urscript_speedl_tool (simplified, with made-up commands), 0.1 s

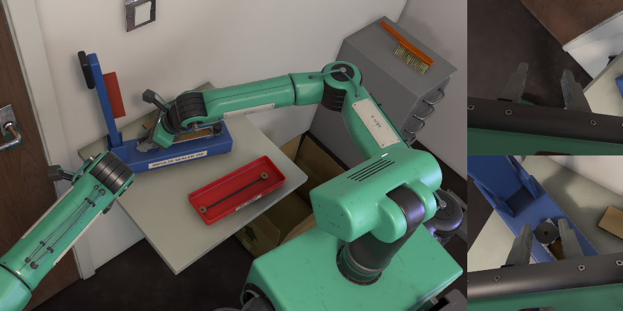R -102 1122 851, -57 81 11, 16 -2 99, 36. L -218 1038 577, -41 91 10, 24 0 97, 46. Base. Camera 1216, 10 80 59, 99 -12 0

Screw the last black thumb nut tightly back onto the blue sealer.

right: speedl(in_tool([0.001, -0.002, -0.003, 0.83, 0.08, -1.10]), a=5)
right: rq_move(173)
left: speedl(in_tool([0.000, 0.000, 0.000, 0.00, 0.00, 0.00]), a=5)
left: rq_move(149)
set_base([0.000, 0.000, 0.00])
